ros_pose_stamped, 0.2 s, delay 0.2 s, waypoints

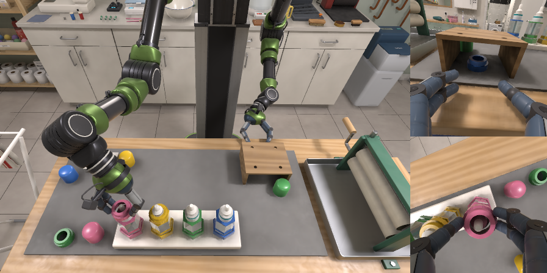R 740 -287 170, 17 -4 -98, -25 -97 0, 43, tips 0 -30 145, 12 30 146, -12 31 146. L 387 141 29, 98 0 -21, 0 -100 0, 59, tips 0 39 145, 12 -38 147, -12 -38 147. Base. Camera 988 -83 734, -66 1 -75, 0 100 2
right_pose: {position: {x: 0.7396, y: -0.2865, z: 0.1705}, orientation: {x: 0.988, y: -0.126, z: 0.089, w: 0.010}}
right_gripper: {position: 0.0434}
right_thumb: {thumb_x: 0.0000, thumb_y: -0.0301, thumb_z: 0.1448}
right_index: {index_x: 0.0115, index_y: 0.0298, index_z: 0.1463}
right_middle: {middle_x: -0.0115, middle_y: 0.0310, middle_z: 0.1465}
left_pose: {position: {x: 0.3873, y: 0.1406, z: 0.0293}, orientation: {x: -0.777, y: -0.002, z: -0.629, w: 0.000}}
left_gripper: {position: 0.0594}
left_thumb: {thumb_x: 0.0000, thumb_y: 0.0387, thumb_z: 0.1454}
left_index: {index_x: 0.0115, index_y: -0.0379, index_z: 0.1466}
left_middle: {middle_x: -0.0115, middle_y: -0.0377, middle_z: 0.1468}
base: {forward: 0.0000, left: 0.0000, turn_left: 0.000}

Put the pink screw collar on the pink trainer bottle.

right_pose: {position: {x: 0.7376, y: -0.2844, z: 0.1700}, orientation: {x: 0.988, y: -0.126, z: 0.089, w: 0.010}}
right_gripper: {position: 0.0285}
right_thumb: {thumb_x: 0.0000, thumb_y: -0.0066, thumb_z: 0.1373}
right_index: {index_x: 0.0115, index_y: 0.0102, index_z: 0.1408}
right_middle: {middle_x: -0.0115, middle_y: 0.0105, middle_z: 0.1410}
left_pose: {position: {x: 0.3876, y: 0.1404, z: 0.0295}, orientation: {x: -0.777, y: -0.002, z: -0.629, w: 0.000}}
left_gripper: {position: 0.0597}
left_thumb: {thumb_x: 0.0000, thumb_y: 0.0384, thumb_z: 0.1454}
left_middle: {middle_x: -0.0115, middle_y: -0.0381, middle_z: 0.1468}
base: {forward: -0.0004, left: 0.0002, turn_left: 0.000}
